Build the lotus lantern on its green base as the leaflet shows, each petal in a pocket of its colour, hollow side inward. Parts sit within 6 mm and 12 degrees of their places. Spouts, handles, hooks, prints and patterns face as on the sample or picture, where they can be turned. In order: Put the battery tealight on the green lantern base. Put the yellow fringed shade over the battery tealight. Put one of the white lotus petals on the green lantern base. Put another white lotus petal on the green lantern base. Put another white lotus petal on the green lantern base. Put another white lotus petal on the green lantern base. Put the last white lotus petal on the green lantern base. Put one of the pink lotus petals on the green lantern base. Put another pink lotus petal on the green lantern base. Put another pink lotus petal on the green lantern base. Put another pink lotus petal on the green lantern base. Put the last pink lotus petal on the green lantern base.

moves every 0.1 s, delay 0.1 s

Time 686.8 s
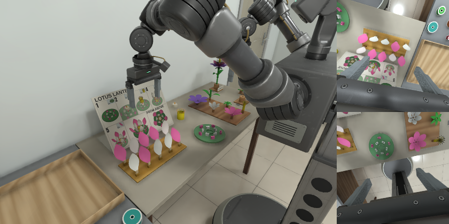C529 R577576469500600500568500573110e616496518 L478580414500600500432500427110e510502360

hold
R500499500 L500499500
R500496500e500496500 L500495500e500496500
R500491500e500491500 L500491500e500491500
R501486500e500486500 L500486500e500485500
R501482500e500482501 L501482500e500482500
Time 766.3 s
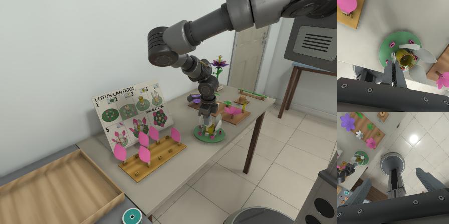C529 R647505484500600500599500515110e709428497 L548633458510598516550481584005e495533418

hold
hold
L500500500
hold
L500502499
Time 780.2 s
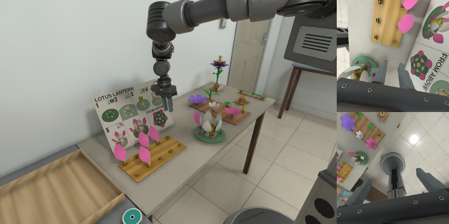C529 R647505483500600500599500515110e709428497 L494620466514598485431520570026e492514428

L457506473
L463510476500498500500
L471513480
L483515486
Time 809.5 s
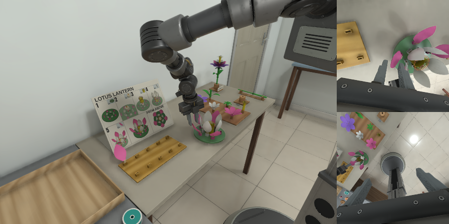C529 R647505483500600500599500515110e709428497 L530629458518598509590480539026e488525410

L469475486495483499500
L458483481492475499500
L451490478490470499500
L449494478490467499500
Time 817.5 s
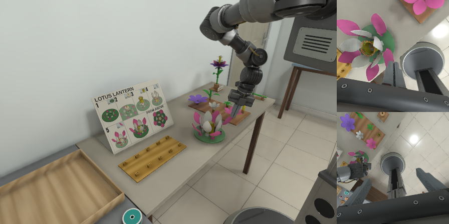C529 R647505483500600500599500515110e709428497 L579626463480598504596521479001e546520470

hold
hold
hold
hold
hold
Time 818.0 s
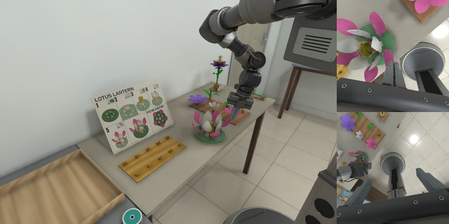C529 R647505483500600500599500515110e709428497 L579628463480598504596520479001e546522470

hold
L500502499501501499500e495506495
L501503499e493510493
L500505499e493512493
L500505499e496511495
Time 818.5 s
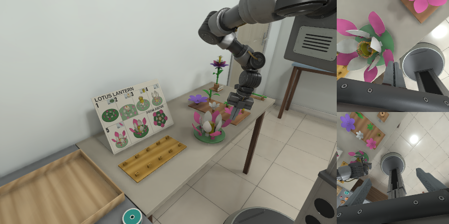C529 R647505483500600500599500515110e709428497 L579629463481598505596520478001e544525468

L500505500
L501505500
L500506500
L500506500
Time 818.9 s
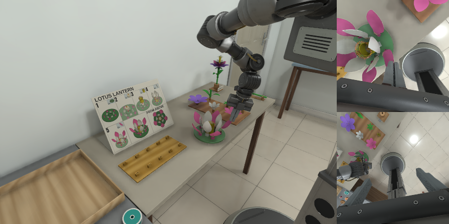C529 R647505483500600500599500515110e709428497 L579631463481598505596520478001e544527467

L499500500
hold
hold
hold
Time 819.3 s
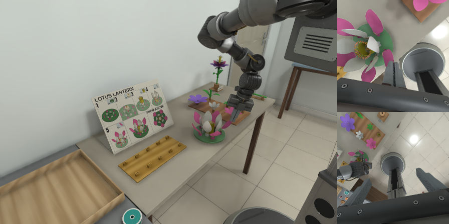C529 R647505483500600500599500515110e709428497 L579631463481598505596520478001e544527467

hold
hold
hold
L499501500499500500500
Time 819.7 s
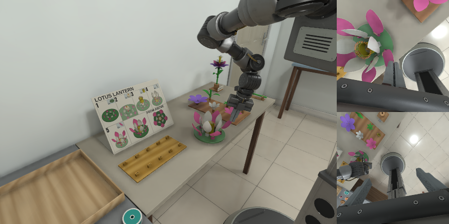C529 R647505483500600500599500515110e709428497 L579631463481598505596520478001e544527467

L498501499
L498502499
L499503499
L500504500
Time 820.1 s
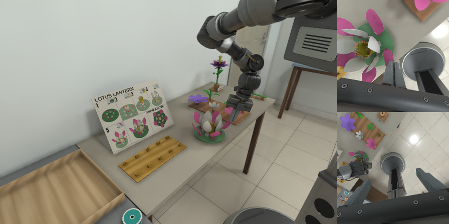C529 R647505483500600500599500515110e709428497 L579631463481598504596520478001e543527467

L500504500
L500503500
L500503500
hold
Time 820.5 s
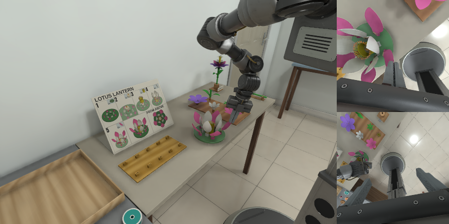C529 R647505483500600500599500515110e709428497 L579633463481598504596520478001e544528466

hold
hold
L501500499500500500525
hold
hold
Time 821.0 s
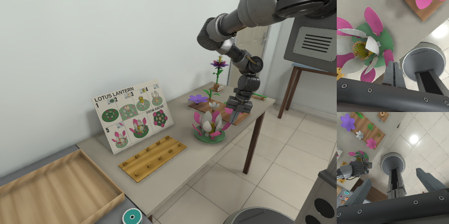C529 R647505483500600500599500515110e709428497 L579633463481598504596520478003e544528466

hold
hold
hold
L500496500
L502489500
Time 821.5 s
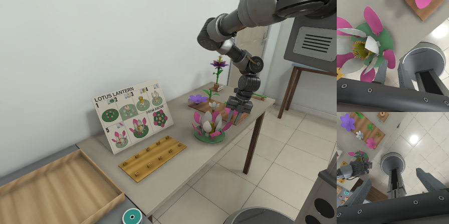C529 R647505483500600500599500515110e709428497 L579633463481598504596520478026e544528466

L504479499
L506469499
L507462499499500497500
L506456499498500494500
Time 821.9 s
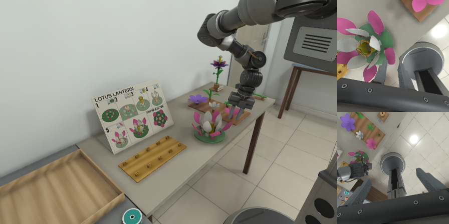C529 R647505483500600500599500515110e709428497 L581624462481598504596519478026e543521469

L499457500498500493500
L492463502498500493500
L487473503498500494500
L487481503499500495500
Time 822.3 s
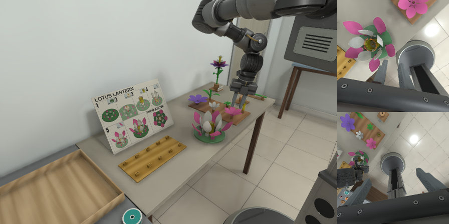C529 R647505483500600500599500515110e709428497 L580608463490600502597510478026e532509467

L491489502
L496495501
hold
hold
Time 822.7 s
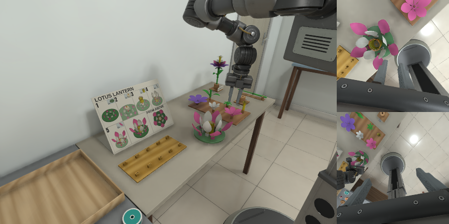C529 R647505483500600500599500515110e709428497 L577604463494600502597506478026e528506466

hold
hold
hold
hold
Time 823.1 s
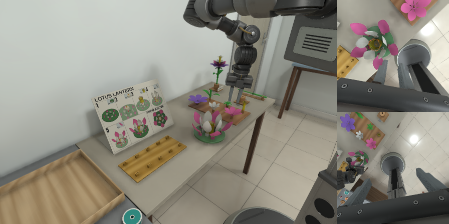C529 R647505483500600500599500515110e709428497 L577604464494600501597507478026e528506466

hold
hold
hold
hold
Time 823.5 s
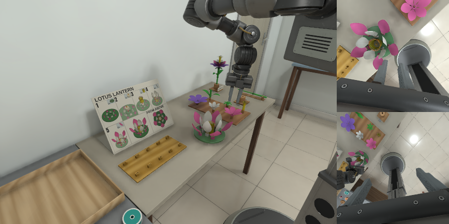C529 R647505483500600500599500515110e709428497 L577604464494600502597507478026e528506466

hold
hold
hold
hold
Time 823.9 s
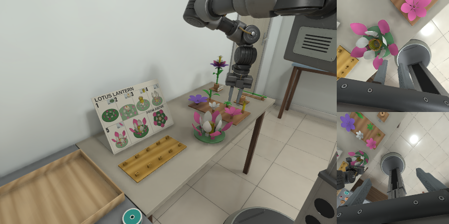C529 R647505483500600500599500515110e709428497 L577604464494600502597507478026e528506466

done
